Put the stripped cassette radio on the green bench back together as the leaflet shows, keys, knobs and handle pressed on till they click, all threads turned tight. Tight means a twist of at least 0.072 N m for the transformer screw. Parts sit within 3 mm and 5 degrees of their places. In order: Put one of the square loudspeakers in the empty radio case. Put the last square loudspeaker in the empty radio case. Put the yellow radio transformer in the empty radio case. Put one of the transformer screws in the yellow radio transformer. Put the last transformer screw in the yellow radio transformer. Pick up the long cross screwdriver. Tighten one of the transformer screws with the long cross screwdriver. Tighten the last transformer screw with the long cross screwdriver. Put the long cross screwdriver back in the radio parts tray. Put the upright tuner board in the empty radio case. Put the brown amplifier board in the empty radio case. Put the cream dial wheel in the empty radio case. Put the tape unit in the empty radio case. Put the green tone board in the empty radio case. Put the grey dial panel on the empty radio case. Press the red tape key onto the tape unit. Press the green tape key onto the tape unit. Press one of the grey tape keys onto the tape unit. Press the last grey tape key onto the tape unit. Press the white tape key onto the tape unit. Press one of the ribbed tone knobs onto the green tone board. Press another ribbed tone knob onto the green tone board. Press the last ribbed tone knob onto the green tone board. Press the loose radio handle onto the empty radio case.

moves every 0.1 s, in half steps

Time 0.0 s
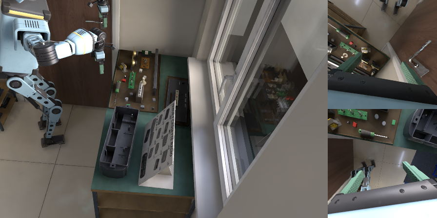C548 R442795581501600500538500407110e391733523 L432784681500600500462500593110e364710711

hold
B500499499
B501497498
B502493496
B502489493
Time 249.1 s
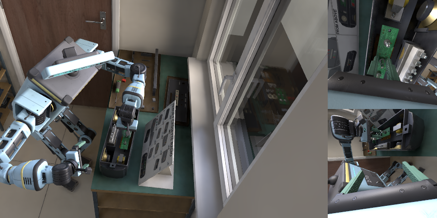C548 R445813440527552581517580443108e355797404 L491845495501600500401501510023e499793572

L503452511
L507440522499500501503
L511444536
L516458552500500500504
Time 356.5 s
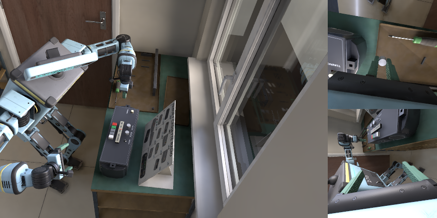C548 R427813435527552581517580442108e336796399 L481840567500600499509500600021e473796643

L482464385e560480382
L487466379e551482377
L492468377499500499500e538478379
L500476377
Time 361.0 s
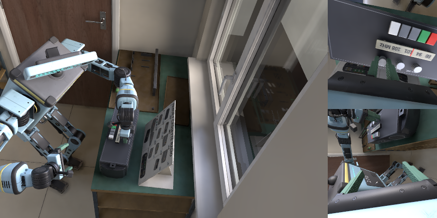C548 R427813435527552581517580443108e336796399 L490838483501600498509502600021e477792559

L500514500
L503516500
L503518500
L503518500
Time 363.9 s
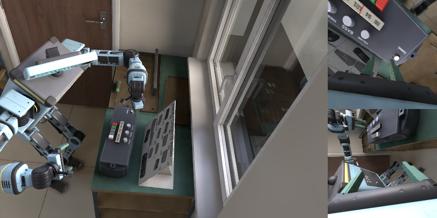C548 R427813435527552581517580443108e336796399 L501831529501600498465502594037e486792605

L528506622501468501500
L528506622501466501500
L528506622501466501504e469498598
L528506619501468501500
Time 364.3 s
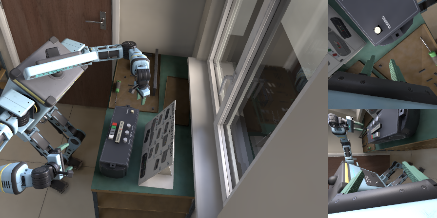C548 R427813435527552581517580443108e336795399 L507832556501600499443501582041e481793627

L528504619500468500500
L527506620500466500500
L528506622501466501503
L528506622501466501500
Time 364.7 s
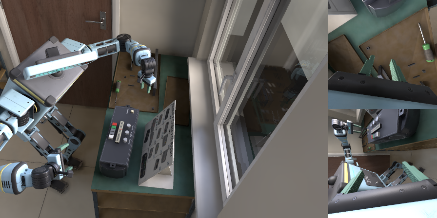C548 R427813435527552581517580443108e336795399 L513834582500600499424501565044e471794646

L530504620501468501500
L528504622501468501500
L528506622501466499504
L528506622501466499500
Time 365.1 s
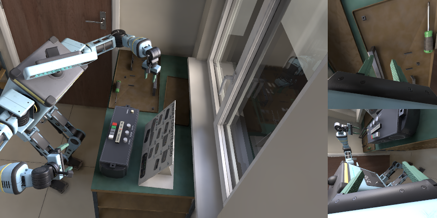C548 R427813435527552581517580443108e336795399 L520835609500600499410501544048e461795657

L528506619501468501500
L528506619501468501500
L528506619501466499503
L526504615501468499500
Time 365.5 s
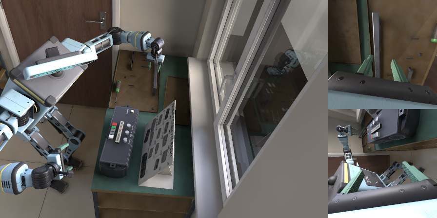C548 R427813435527552581517580443108e336795399 L526836635500600499402500520051e455796663

L524504605501472499500e493494507
L520506582503478500500e499492501
L513506557503484500500
L509512532501492499500
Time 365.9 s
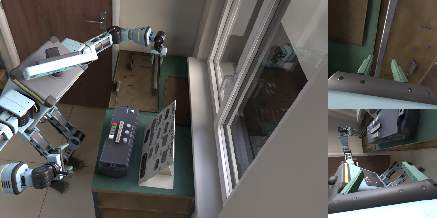C548 R427813435527552581517580443108e336796399 L530837653500600500400500503051e455795663

L504522514501496499500
L502520504
L501508501500500500500
hold
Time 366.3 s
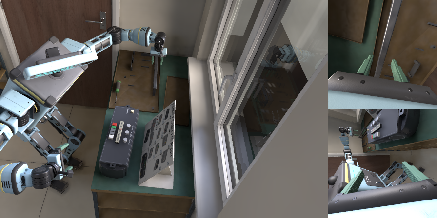C548 R427813435527552581517580443108e336796399 L531840655500600500400500501051e454796663

hold
hold
L501506499500500500495
L501512499500500500484
L501520499
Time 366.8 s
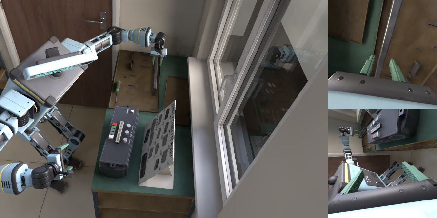C548 R427813435527552581517580443108e336796399 L531842655500600500400500501036e455796663

L503526500
L503534500
L500536500
L500532500
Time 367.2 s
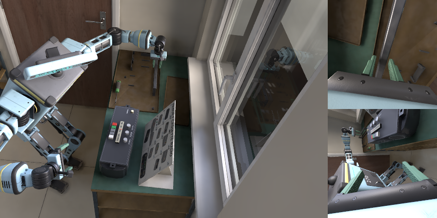C548 R427813435527552581517580443108e336796399 L531848655500600500400500501035e455797663

L499526501
L500514500
hold
hold
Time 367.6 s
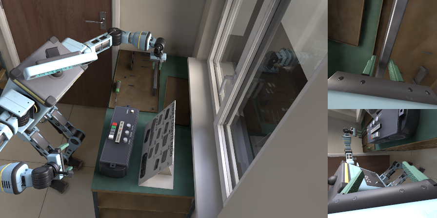C548 R427813435527552581517580443108e336796399 L531852655500600500400500501035e454798663

L500500500500502500478
hold
L500500500500500500500
hold
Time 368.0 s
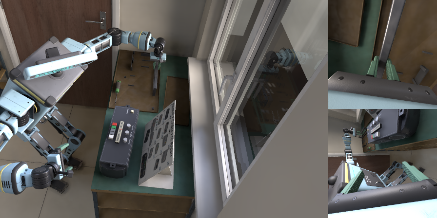C548 R427813435527552581517580443108e336796399 L531852655500600500400500502021e454798663

hold
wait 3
L500484500
L501466499
L498448496
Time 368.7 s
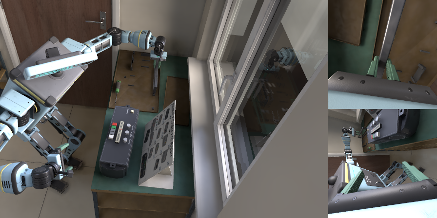C548 R427813435527552581517580443108e336796399 L531847655500600500400500502021e455797663

L498438490
L493438478
L489446461
L482456442
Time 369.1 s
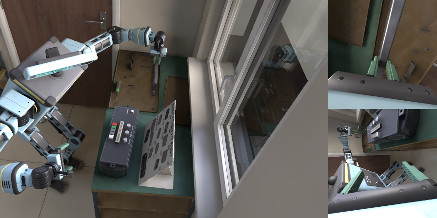C548 R427813435527552581517580443108e336796399 L529835649500600500400500501021e455795663

L477464426500502500500
L474468415
L472468411499502501500
L474468409e515488489
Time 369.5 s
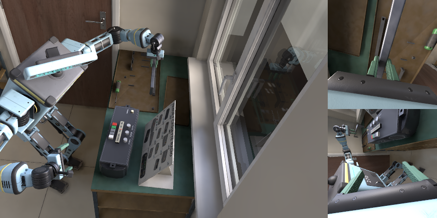C548 R427813435527552581517580443108e336796399 L523828630500600500400500503021e456794662

L474470409497502500500e518488486
L474468409e522488482
L472470411499502501500
L472468411
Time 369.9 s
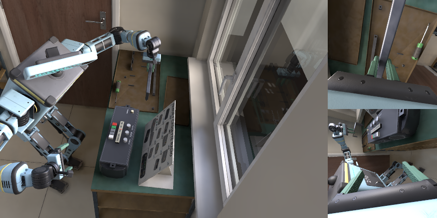C548 R427813435527552581517580442108e336795399 L517821611500600500400500504021e460792658

L472470411500502500500
L472472408
L472476408500502500500
Re500502500 L472478408e531474456
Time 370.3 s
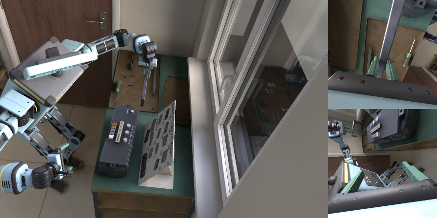C548 R427813435527552581517580442108e336795399 L511815591501600500400501505021e468789650

L471482407499502501500e529466456
L472484405e527462452
L472488405500502500500e528462445
L471492407500502500500e528472442
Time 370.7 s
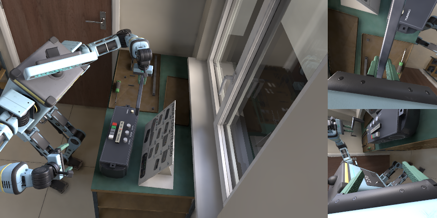C548 R427813435527552581517580442108e336796399 L505812570500600500400500506021e474782639

L472494405499502499500
L471500407
L471500407499502501500
L471504407
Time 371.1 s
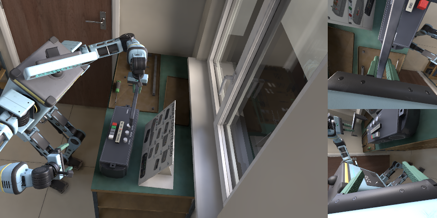C548 R427813435527552581517580442108e336796399 L499812550500600500400500507021e480778624

L472508405499502499500
L472510405499502499500e514488424
L471510407
L471510407500502500500
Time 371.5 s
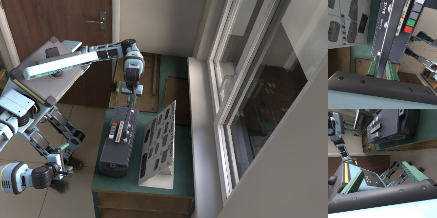C548 R427813435527552581517580442108e336796399 L492814529500600499400500508021e484776607

L471512407
L471512407499502499500
L472512408499502499500
L472512411499502499500
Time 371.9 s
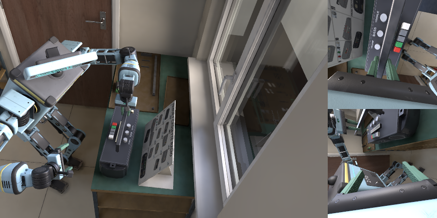C548 R427813435527552581517580442108e336796399 L486817509501600499400501509021e484776588

L474510415
L481510435499502499500
L488512457
L493518478e495500482
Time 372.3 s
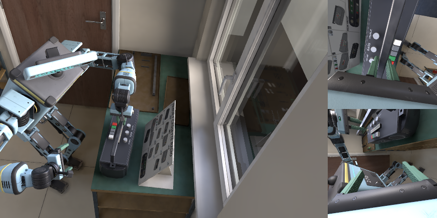C548 R427813435527552581517580443108e336796399 L482819497501600499401501510021e481777574

L497520492
L499514499
hold
hold
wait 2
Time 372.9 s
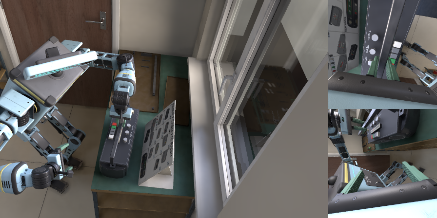C548 R427813435527552581517580443108e336795399 L482823496501600499401501510021e481778573

L501502501501500501500
L503506503
L501510501503498500500
L501510501
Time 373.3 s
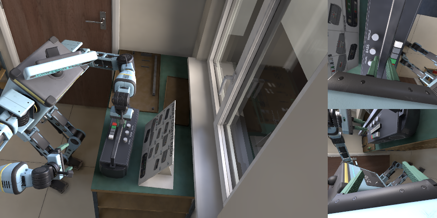C548 R427813435527552581517580443108e336795399 L482824496501600500400501510021e481778573

L500508500
L500506500
L500508500
L500510500
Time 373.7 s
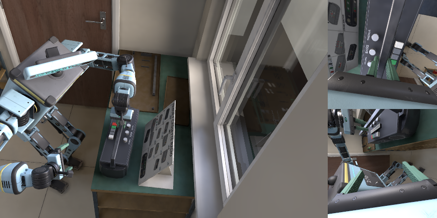C548 R427813435527552581517580443108e336795399 L482825496501600500400501510021e481779573

L500510500
L501516501
L501520501
L501522501
L501526501
L501530501
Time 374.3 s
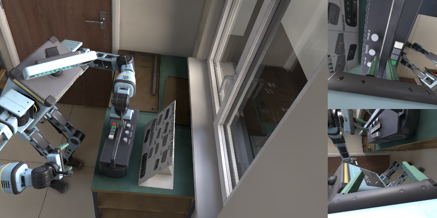C548 R427813435527552581517580442108e336795399 L482826496501600500400501510021e481779573

L503500500
hold
hold
hold
